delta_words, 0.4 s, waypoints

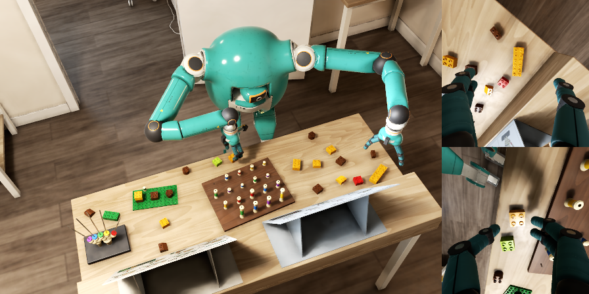R -48 1547 1157, -1 100 0, 58 0 -82, 51, tips 0 -35 145, 12 34 147, -12 33 147. L 566 1454 1051, 1 100 0, 77 -1 -64, 126, tips 0 75 145, 12 -74 147, -12 -74 147. Base. Camera 2362, -5 79 61, 100 6 0

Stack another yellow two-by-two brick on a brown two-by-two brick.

R right 3 down 37 near 2 tipaway 0 close 13t500507500i500493500m500493500 L right 0 B500500500
